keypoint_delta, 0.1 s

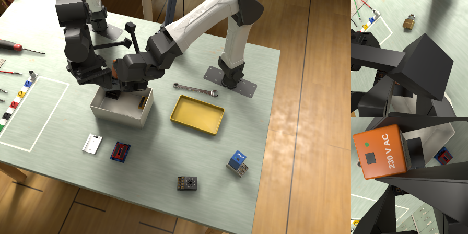R -213 753 546, 3 95 -32, 59 -28 -76, 56. L -170 733 600, -63 70 35, 77 49 41, 34. Camera 904, 1 87 49, 100 -1 0

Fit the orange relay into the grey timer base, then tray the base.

R500500500506497493494503508 L500500500492495496508505504
